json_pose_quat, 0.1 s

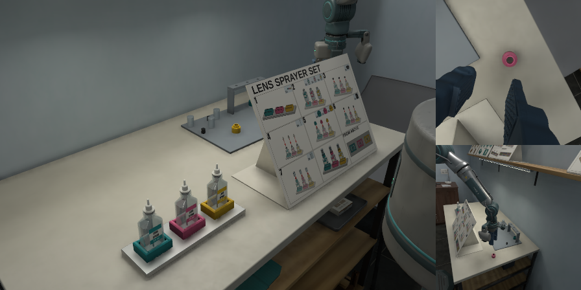R 540 -377 125, -1 -5 -100, -77 -64 4, 38. Base. Camera 3 714 532, 61 -63 -48, -72 -70 -1
{"arm": {"position": [0.540, -0.377, 0.125], "rotation": [0.025, 0.904, -0.426, 0.007], "gripper": 0.038}, "base": [0.000, 0.000, 0.000]}

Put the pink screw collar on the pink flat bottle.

{"arm": {"position": [0.541, -0.402, 0.090], "rotation": [0.006, 0.905, -0.425, 0.003]}}
